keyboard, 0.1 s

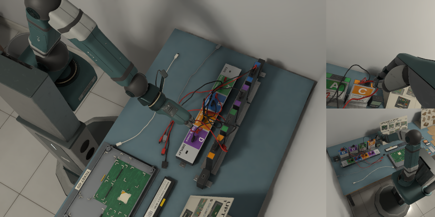R 10 1150 520, 41 91 5, 64 -26 -72, 0, tips 16 40 125, 20 49 125, 6 45 63. Base. Camera 1431, -7 89 45, 100 7 0

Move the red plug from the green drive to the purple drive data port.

> a8 r2 w2 j1
